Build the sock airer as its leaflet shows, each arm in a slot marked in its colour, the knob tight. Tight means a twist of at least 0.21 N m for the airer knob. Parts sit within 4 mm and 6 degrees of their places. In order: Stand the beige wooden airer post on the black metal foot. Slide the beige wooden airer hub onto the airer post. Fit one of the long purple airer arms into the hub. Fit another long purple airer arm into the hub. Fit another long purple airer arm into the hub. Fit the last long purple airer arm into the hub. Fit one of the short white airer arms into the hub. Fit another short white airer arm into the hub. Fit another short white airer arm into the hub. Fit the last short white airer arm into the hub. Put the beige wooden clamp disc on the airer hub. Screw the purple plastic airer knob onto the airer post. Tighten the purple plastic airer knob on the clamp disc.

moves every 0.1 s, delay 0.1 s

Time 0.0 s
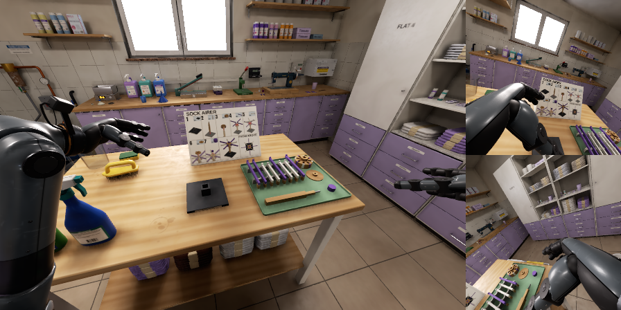C533 R600561314464553577593512535096t517487622i529606624m506607625r482607621e620583198 L442554350574556537539508408096t517513622i529394624m506393625r482393621e404610267 E502533

hold
R500498500 L500498500
R500494500e500494500 L500494500e500494500
R500488500e499488499 L500488500e500488499
R500483500e499482499 L500483500e500482499
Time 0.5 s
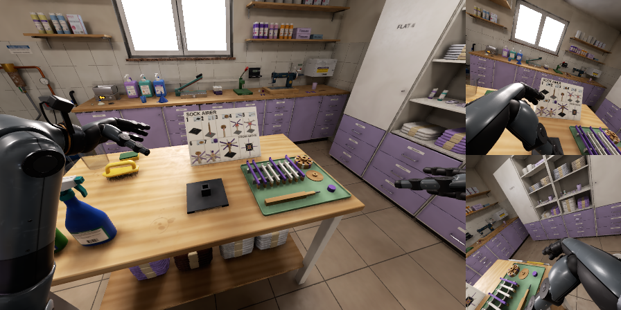C533 R600560314464553577593512535096t517487622i529606624m506607625r482607621e620583198 L442554350574556537539508408096t517513622i529394624m506393625r482393621e403610267 E502533

R500479499e500479500 L500478499e500479501
R500474499e502476503 L500474499e499476504
R500474500e502477503 L500474500e499476504
R500477501e501478501 L500478501e499478501
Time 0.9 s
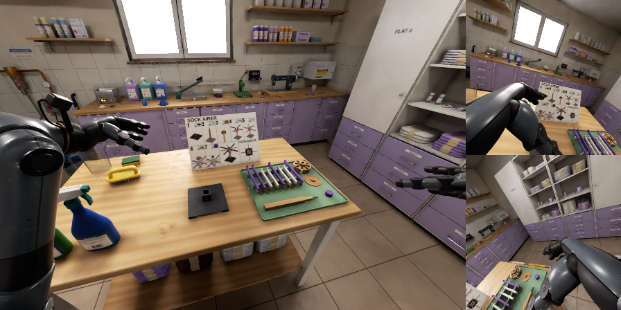C533 R600559314464553577593512535096t517487622i529606624m506607625r482607621e620583199 L442552350574556537539508408096t517513622i529394624m506393625r482393621e403610268 E502533

R500480500e500479500 L500480500e500479499
R500479500e500480500 L499479499e500480500
R500480500e500480500 L499480499e501480500
R500480500e500480500 L500480500e500480500
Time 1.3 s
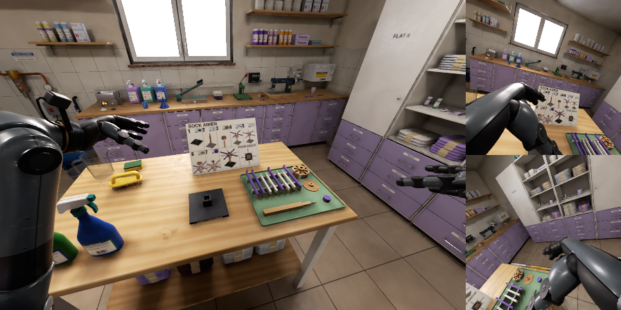C533 R600559314464553577593512535096t517487622i529606624m506607625r482607621e620582200 L442552350574556537539508408096t517513622i529394624m506393625r482393621e403609268 E502533

R500481500e499481499 L501481501e500480499
R500480500e499480499 L500480500e500479499
R500479500e500479499 L500480500e500480499
R500479499e500479500 L500479499e500480500
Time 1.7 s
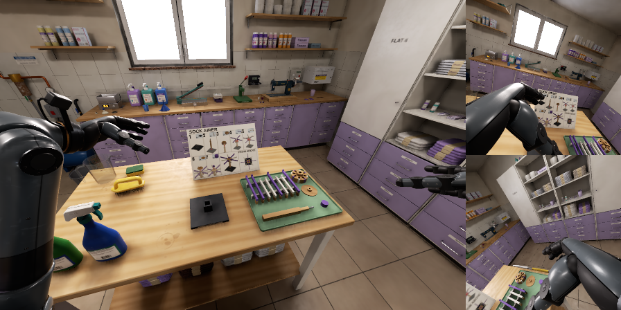C533 R600559314464553577593512535096t517487622i529606624m506607625r482607621e620582199 L442553350574556537539508408096t517513622i529394624m506393625r482393621e403609268 E502533

R500480500e500480500 L500480500e500480500
R499481500e500480500 L500480500e500480500
R500481500e500481500 L500481500e500481500
R500481500e500481500 L500481500e500481500
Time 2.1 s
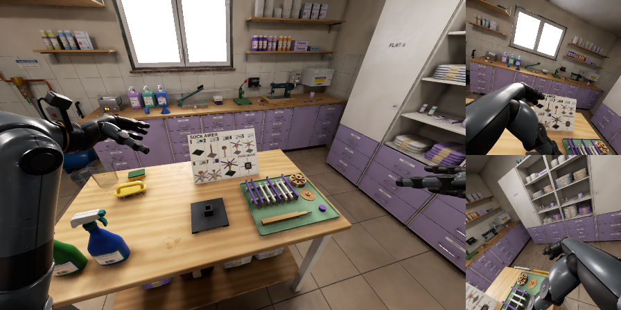C533 R600559314464553577593512535096t517487622i529606624m506607625r482607621e620582199 L442552350574556537539508408096t517513622i529394624m506393625r482393621e403609268 E502533

R500480500e500481500 L500480500e500481500
R500483500e499482499 L500483500e501482498
R500488500e497485496 L500488500e502486495
R500494500 L500494500e502493496
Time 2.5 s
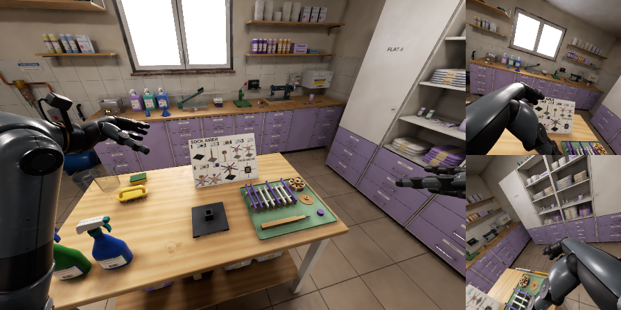C533 R600560314464553577593512535096t517487622i529606624m506607625r482607621e620583199 L442554350574556537539508408096t517513622i529394624m506393625r482393621e403610267 E502533

hold
hold
hold
hold
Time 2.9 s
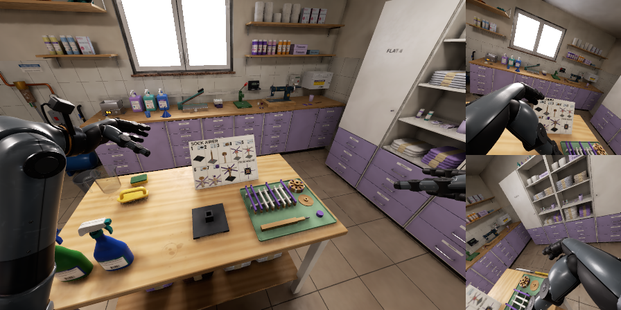C533 R600561314464553577593512535096t517487622i529606624m506607625r482607621e620583198 L442554350574556537539508408096t517513622i529394624m506393625r482393621e404610267 E502533

hold
hold
Rr501487501
Rr503461495
Rr505439469
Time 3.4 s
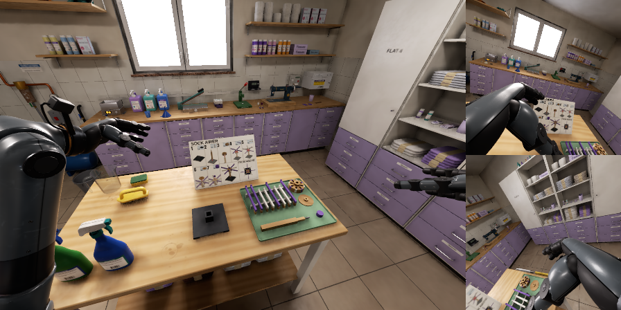C533 R600561314464553577593512535096t517487622i529606624m506607625r483592622e620583198 L442554351574556537539508408096t517513622i529394624m506393625r482393621e404610267 E502533

Rr504448452
Rr501473452
hold
Rr500500490
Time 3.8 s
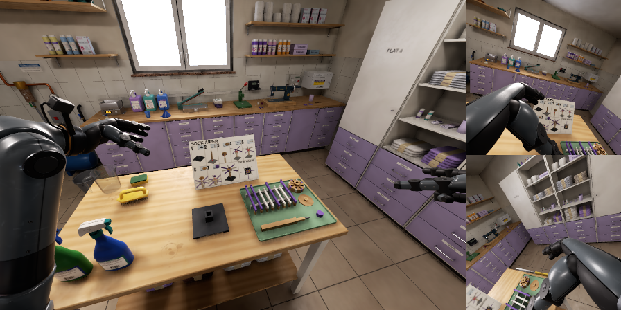C533 R600561314464553577593512535096t517487622i529606624m506607625r487540568e620583198 L442554351574556537539508408096t517513622i529394624m506393625r482393621e404610267 E502533

Rr500500497
L500502500500501501500
L500508502499504503500e492497494
L500519505499510507500e483493486
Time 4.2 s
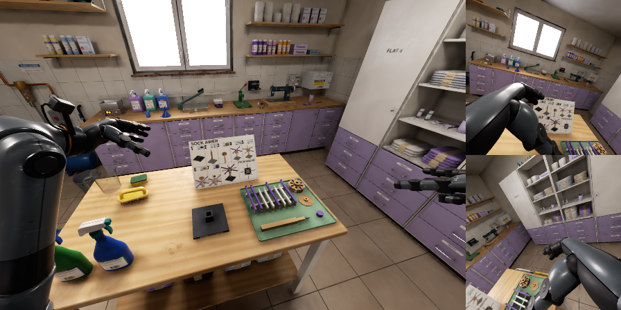C533 R600561314464553577593512535096t517487622i529606624m506607625r487540567e619583198 L442556351574558535537508407096t517513622i529394624m506393625r482393621e402610266 E502533

L498530506498515510500e476488479
L494539506498519510500e471483473
L489544505499521509500e468476468
L484546503500520507500e467470466
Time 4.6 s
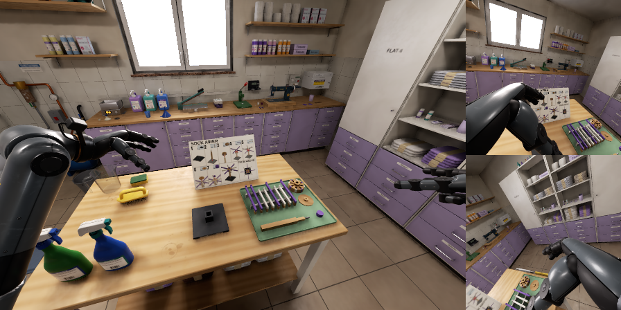C533 R600561314464553577593512535096t517487622i529606624m506607625r487540567e620583198 L440572353571569514510510401096t517513622i529394623m506393625r482393621e391602255 E502533

L478542500501516504500e470466467
L475537499502512502500e474463471
L474529500504508501500e480465477
L476522501504504500500e485468483
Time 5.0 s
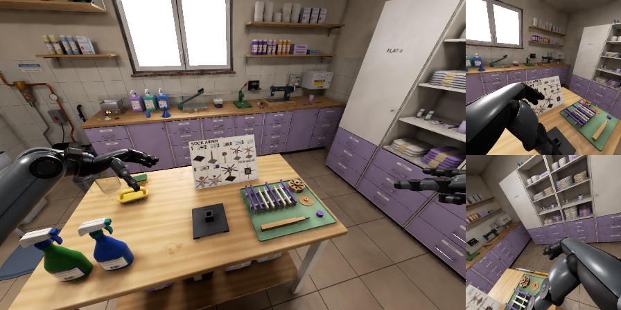C533 R600561314464553577593512535096t517487622i529606624m506607625r487540567e620583198 L430588353569572502490513401096t517513622i529394623m506393625r482393621e379588243 E502533

R500500500 L480515502503501500500e490475489
L488508501e495485494
L495503500e498494498
hold
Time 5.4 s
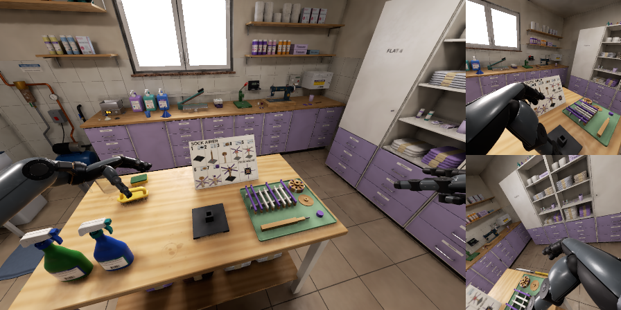C533 R600561314464553577593512535096t517487622i529606624m506607625r487540567e620583198 L424592353569572504489516402096t517513622i529394623m506393625r482393621e377580240 E502533

hold
hold
hold
B500500494
B500500483
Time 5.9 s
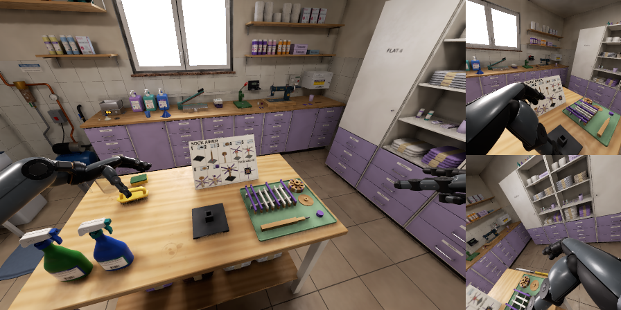C533 R600561314464553577593512535096t517487622i529606624m506607625r487540567e620583199 L424592353569572504489516402096t517513622i529394623m506393625r482393621e377580240 E502533

B500500469
R502500499 L502499501 B500500457
L503499501500501500500 B500500448
R502501499 B500500440
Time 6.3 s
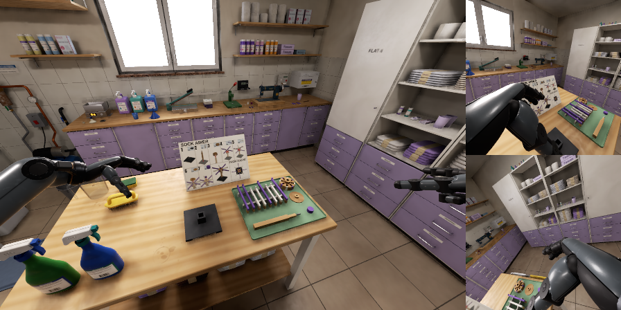C533 R600561313464554577593511535096t517487622i529606624m506607625r487540567e619583196 L425592354569572504489516402096t517513622i529394623m506393625r482393621e377580243 E502533

R501500499 L501500500 B500500433
B500500427
B500500422
L501500500 B500500420
